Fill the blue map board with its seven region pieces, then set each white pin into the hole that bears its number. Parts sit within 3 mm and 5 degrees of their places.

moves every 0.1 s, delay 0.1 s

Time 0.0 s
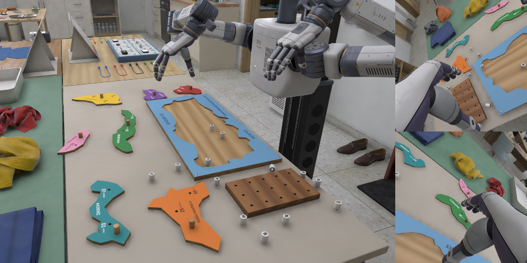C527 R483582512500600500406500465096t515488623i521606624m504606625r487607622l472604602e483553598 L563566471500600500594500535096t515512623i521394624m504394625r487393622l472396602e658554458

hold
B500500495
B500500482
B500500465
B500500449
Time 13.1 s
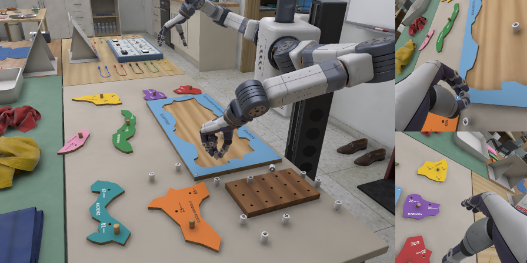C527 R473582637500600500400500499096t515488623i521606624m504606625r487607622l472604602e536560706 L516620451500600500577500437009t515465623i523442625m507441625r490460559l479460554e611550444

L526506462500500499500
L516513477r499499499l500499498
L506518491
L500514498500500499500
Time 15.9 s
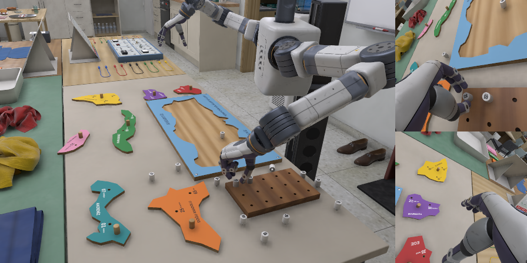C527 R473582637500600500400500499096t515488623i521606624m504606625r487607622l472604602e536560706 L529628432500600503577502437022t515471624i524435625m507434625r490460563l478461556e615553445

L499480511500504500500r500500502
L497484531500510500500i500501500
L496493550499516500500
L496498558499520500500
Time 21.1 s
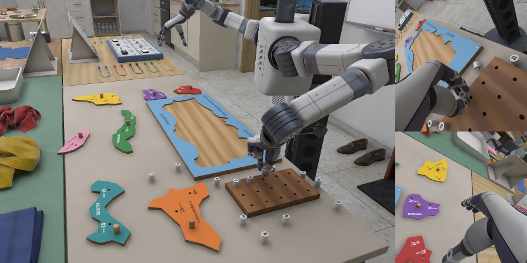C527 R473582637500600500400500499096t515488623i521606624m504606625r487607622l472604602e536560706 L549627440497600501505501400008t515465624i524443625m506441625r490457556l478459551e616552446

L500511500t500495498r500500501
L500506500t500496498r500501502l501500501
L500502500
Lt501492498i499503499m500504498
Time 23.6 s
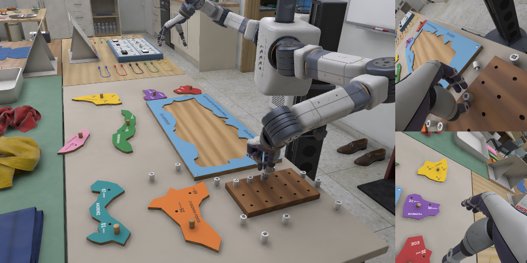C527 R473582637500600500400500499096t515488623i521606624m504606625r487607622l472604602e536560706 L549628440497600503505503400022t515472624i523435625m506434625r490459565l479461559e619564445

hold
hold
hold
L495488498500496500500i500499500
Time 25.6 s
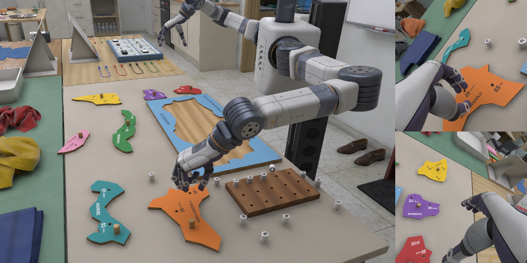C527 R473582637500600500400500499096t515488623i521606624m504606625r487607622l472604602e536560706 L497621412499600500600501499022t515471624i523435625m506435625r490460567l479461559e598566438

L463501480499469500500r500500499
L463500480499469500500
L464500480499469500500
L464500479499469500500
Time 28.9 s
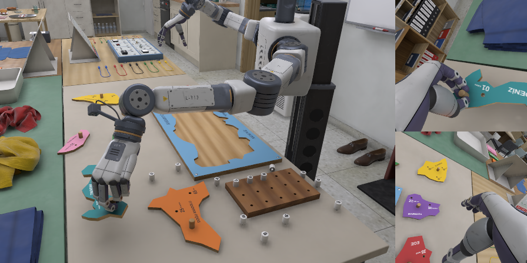C527 R473582637500600500400500499096t515488623i521606624m504606625r487607622l472604602e536560706 L455613390501600499536500593005t516464624i524443625m505444624r491460560l479461554e541573447

L500470500t500486495r499499498l500499498
L500483500
hold
Li498508497m500506498r500499498l500499499
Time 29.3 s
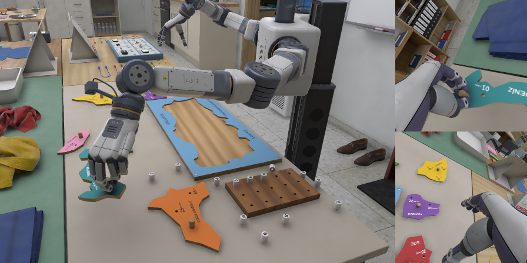C527 R473582637500600500400500499096t515488623i521606624m504606625r487607622l472604602e536560706 L456602390501600499536500593005t516464624i524443625m505444624r490459558l479459552e539568448

hold
L500500502500501501500
L504499513501508501500
L510499525501515501500r500498499
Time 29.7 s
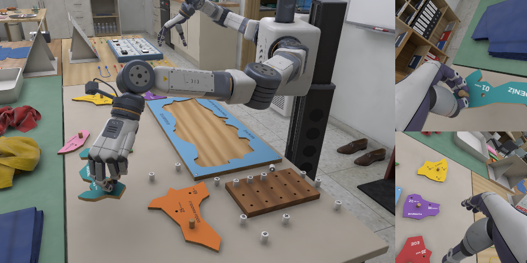C527 R473582637500600500400500499096t515488623i521606624m504606625r487607622l472604602e536560706 L456602391500600499538501592005t516464624i524443625m505445625r490458556l478459551e540568447

L515499534501521501500
L516499540501524501500
L516499542501525501500
L516500543501525501500
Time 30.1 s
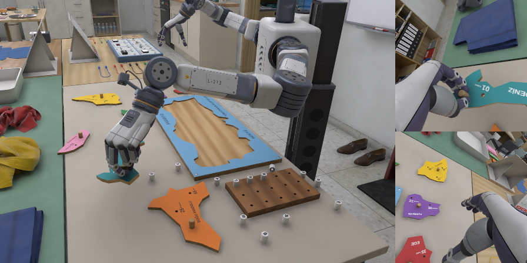C527 R473582637500600500400500499096t515488623i521606624m504606625r487607622l472604602e536560706 L462602406499600500565501576005t516464624i524443625m505445625r490457556l478458551e556570440

L516500542502525500500
L516499541502525500500
L516499541502525501500
L517499542502526501500
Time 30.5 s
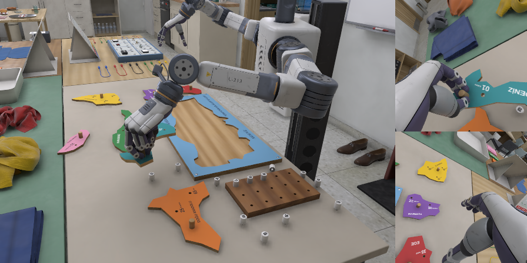C527 R473582637500600500400500499096t515488623i521606624m504606625r487607622l472604602e536560706 L469602424499600501588501548005t516464624i524443625m505445625r490457556l478458551e571570437

L516499542502526500500
L516499542502526500500
L515500541502525500500
L515500541502525500500
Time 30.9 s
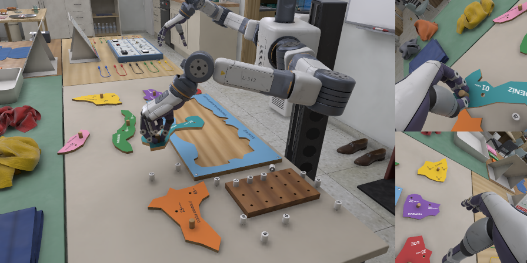C527 R473582637500600500400500499096t515488623i521606624m504606625r487607622l472604602e536560706 L476602442499600503599501512005t516464624i524443625m505445625r490457556l478458551e581568436

L516499542502525500500
L516499542502525500500e507501499
L515500541502525500500e503502499
L515500542502525500500e500502499
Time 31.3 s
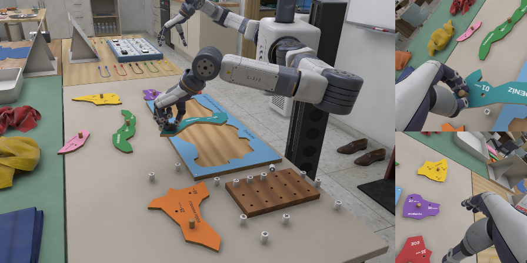C527 R473582637500600500400500499096t515488623i521606624m504606625r487607622l472604602e536560706 L483602460500600504597501475005t516464624i524443625m505445625r490457556l478458551e586568437

L515499542502525499500
L515499541502525499500t499486495
L515500542502526499500
L515500542501525499500
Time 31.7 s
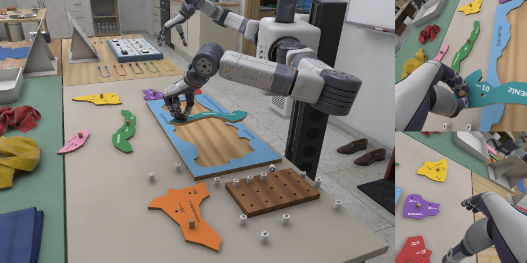C527 R473582637500600500400500499096t515488623i521606624m504606625r487607622l472604602e536560706 L490602478503600506581501441005t515464624i524443625m505445625r490457556l478458551e585568436

L515499541501525499500
L515499542501525499500
L515500542501525499500
L515500542501525499500
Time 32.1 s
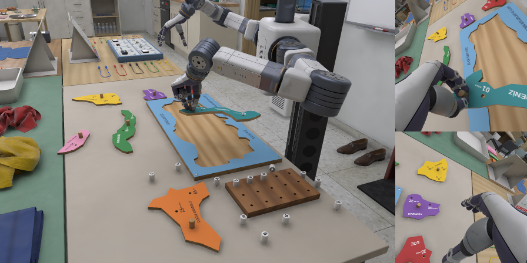C527 R473582637500600500400500499096t515488623i521606624m504606625r487607622l472604602e536560706 L497602495505600505554501416005t515464624i524443625m505444625r490457556l478458551e578569436

L515500541501525499500
L516500541501525499500
Re500501500 L515499542501524498500e465499506
L515499542501524498500
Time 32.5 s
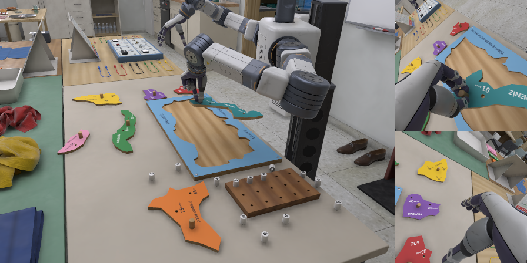C527 R473582637500600500400500499096t515488623i521606624m504606625r487607622l472604602e536560706 L505602513508600503519502402005t515464624i524443625m505444625r490457556l478458551e567570438

L515499542500525499500
L516501541500525499500
L515502541501524499500
L514506539501523499500
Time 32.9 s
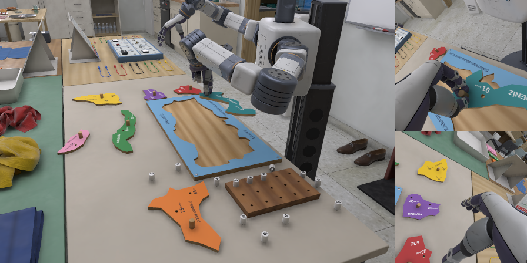C527 R473582637500600500400500499096t515488623i521606624m504606625r487607622l472604602e536560706 L512602531510600500482502402005t515464623i524443625m505444625r490457556l478458551e549570443

L510519527500516499500
L505532514500508499500
L502539505e499512501
L501539500i498509496
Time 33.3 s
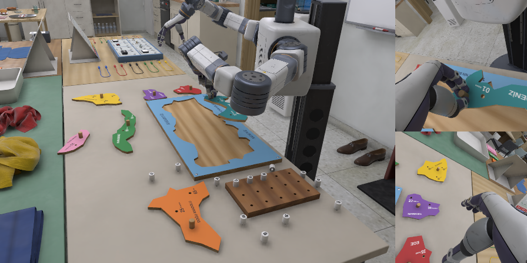C527 R473582637500600500400500499096t515488623i521606624m504606625r487607622l472604602e536560706 L515612541511599498462502407005t515464623i524443625m505444625r490457556l478458551e536574450

L500535499500500500500
L500529500
L500516500
L500505500
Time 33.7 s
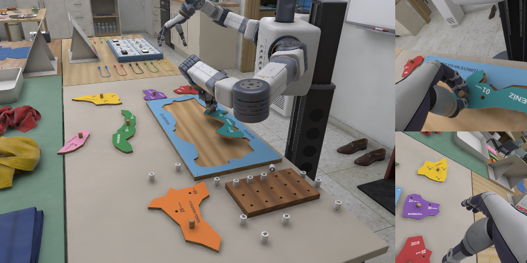C527 R473582637500600500400500499096t515488623i521606624m504606625r487607622l472604602e536560706 L516626541511599498462503407005t514464624i524444624m505444625r490457556l478458551e537579450

L500500500
hold
L500500500t502485495i498507497
L501503500499496501500
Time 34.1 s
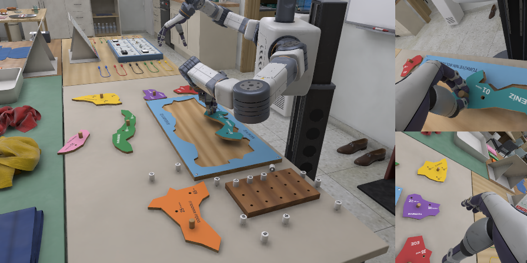C527 R473582637500600500400500499096t515488623i521606624m504606625r487607622l472604602e536560706 L516626541511599498462503407005t514464624i524444624m505444625r490457556l478458551e537580450

L501506500499493501500
L501507500499492501500
L501506501500493501500
L501503501500496501500
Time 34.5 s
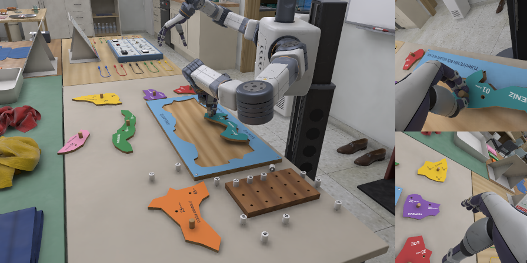C527 R473582637500600500400500499096t515488623i521606624m504606625r487607622l472604602e536560706 L516629541510600498471501404005t514464624i524444624m505444625r490457556l478458551e539580448

L500501500
hold
hold
L499500500500501500500
L499500500499503500500
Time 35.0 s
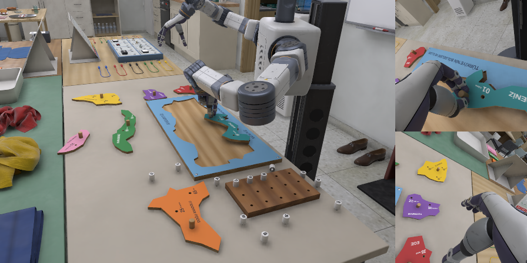C527 R473582637500600500400500499096t515488623i521606624m504606625r487607622l472604602e536560706 L516629541509600499473501404005t514464624i524444624m505444625r490457556l478458551e540580448

hold
hold
L500503499500500499500
L500507499501500499500
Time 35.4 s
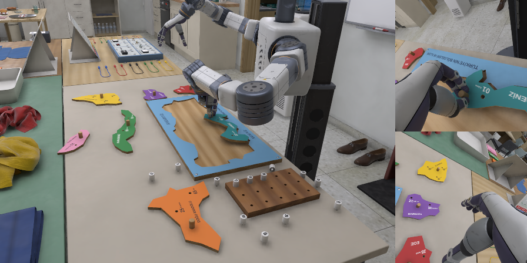C527 R473582637500600500400500499096t515488623i521606624m504606625r487607622l472604602e536560706 L516630541509600498471500404005t514464624i524444624m505444625r490457556l478458551e539580448

L501507500501499499500
L502504500500498499500
L503502500500496500500
L504501500500496500500
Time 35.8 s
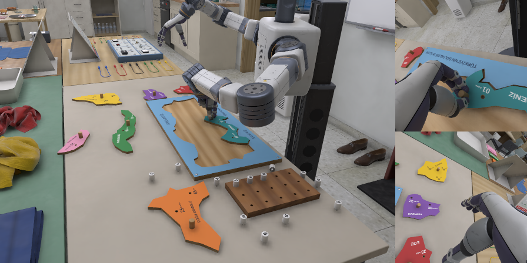C527 R473582637500600500400500499096t515488623i521606624m504606625r487607622l472604602e536560706 L516632541510599499472502404005t514464624i524444624m505444625r490457556l478458551e540581448

hold
L502501500499499500500
Lt503485495i498508497
hold
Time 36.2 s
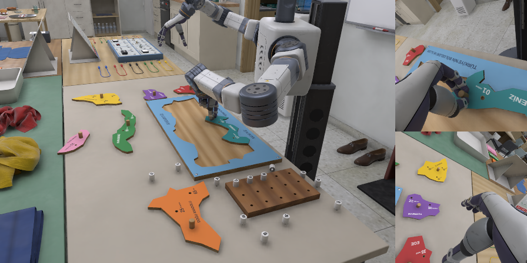C527 R473582637500600500400500499096t515488623i521606624m504606625r487607622l472604602e536560706 L517632541510600499476502403005t514464624i524444624m505444625r490457556l478458551e541581447

hold
L500502501
hold
hold
L500501500
L500500499
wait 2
L500500500500499500500t503488496i498506498m500505498
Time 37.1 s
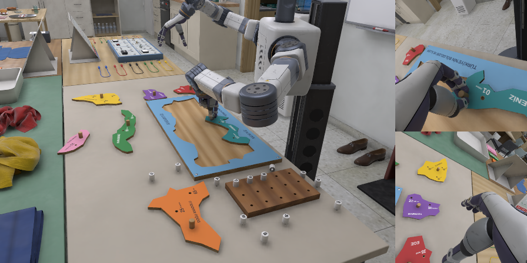C527 R473582637500600500400500499096t515488623i521606624m504606625r487607622l472604602e536560706 L517632541510600499476501403005t514464624i523444624m505444625r490457556l478458551e541581447

L500499500t501496499i499502499m500502499
Lt500501500i500499500m500499500
L500498500t500503500i500497500m500497500
L500494500t500505500i500495500m500495500
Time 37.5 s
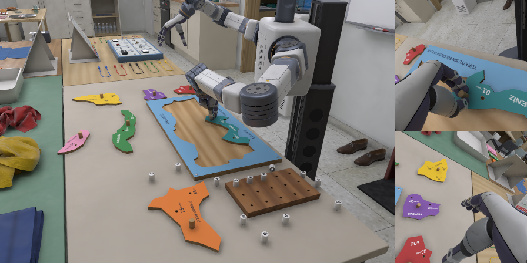C527 R473582637500600500400500499096t515488623i521606624m504606625r487607622l472604602e536560706 L517632541510600499477501403008t514465624i523442625m505443625r490457556l478458551e542581447

L500490500t501507500i500492500m500490500r500502504l500501502
L500493500m501493500l501502505
Lt501503500r500502507l500501504
Lr500500504
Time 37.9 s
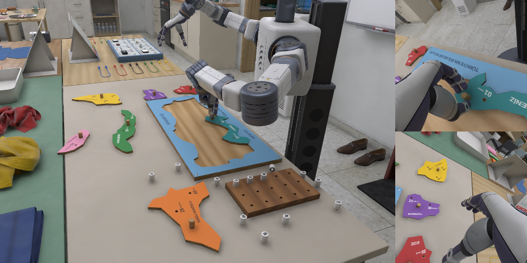C527 R473582637500600500400500499096t515488623i521606624m504606625r487607622l472604602e536560706 L517629541510600499477501403023t515472624i523435625m506434625r490459559l478460554e542580447

Lr500500503l500500502
R500500502 L500497499i500498500r500501504l501501504
R500500510 L499486497500499500500t501495499i500501500m500502499r500501503l501501503
R500500521 L498476490500495500500t500499500m500501500r500501503l501501503e511487493
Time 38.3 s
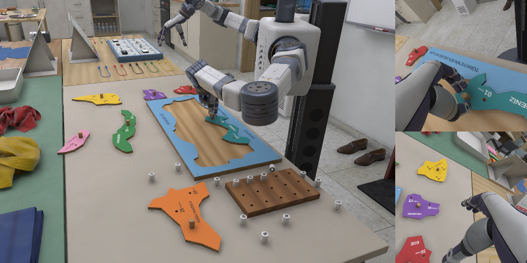C527 R473582637500600500400500499096t515488623i521606624m504606625r487607622l472604602e537560706 L517628541510599499477501403024t515472624i523433625m506434625r490460564l479461558e542580447

R499500534 L497481469500485500500t500496499i500501500m500502499r500500501l500500501e539484482
R499500543 L496491447500476501500t501492498i500503499m500504499r500500498l500499498
R500499546 L495498436500471501500t500502501i500498501m500499501r499500500l500499500
R500499544 L494500435500470501500t500499500i500501500m500500501
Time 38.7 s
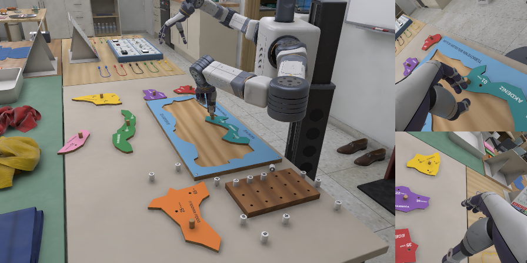C527 R472582653500600500400500499096t515488623i521606624m504606625r487607622l472604602e546562712 L515621525509600502503501400014t516466623i523436624m506438624r490460565l479460558e558574440

R498500536 L493501436499470501500t499506502i500499501m500497501r500500501
R498501525 L493501435499470501500l500501501e560488501
R499500512 L493501435499470501500
R500499503 L493500436499470501500
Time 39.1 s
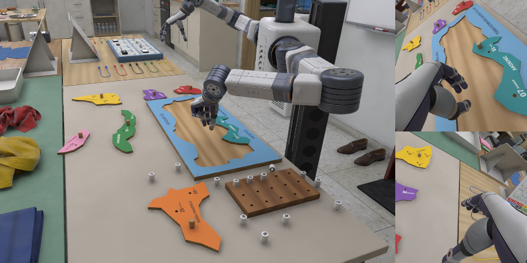C527 R472582667500600500400500499096t515488623i521606624m504606625r487607622l472604602e556565716 L511621497506600505547502412021t515471624i523435625m506435625r490460566l479461560e588567437

L493500435498470500500
L494501436498470500500
L493500436498470501500e523495507
L493500436498470501500e515498505
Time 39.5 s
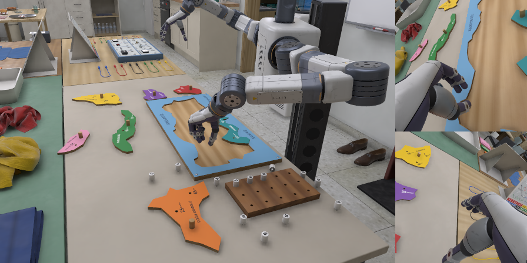C527 R472582667500600500400500499096t515488623i521606624m504606625r487607622l472604602e557565716 L508621469503600505581501441022t515471625i523435625m506435625r490460566l478461560e603563440

L493500436498470500500
L493501436498470500500
L493501436498470500500
L493500436498470500500
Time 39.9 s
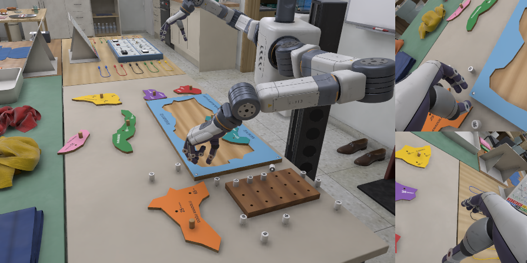C527 R472582667500600500400500499096t515488623i521606624m504606625r487607622l472604602e557565716 L505622441501600504599500483022t515471625i523435625m506435625r490460566l478461560e608562441

L493501437498471500500
L492501436498470500500
L492501437498470499500e481505494
L492501441498472499500
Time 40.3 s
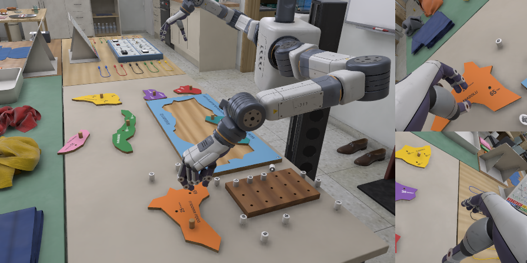C527 R472582667500600500400500499096t515488623i521606624m504606625r487607622l472604602e557565716 L501622413500600503596500527022t515471625i523435625m506435625r490460566l478461560e604560440

L493505454498478499500
L495509470498485499500
L497506486498493500500
hold
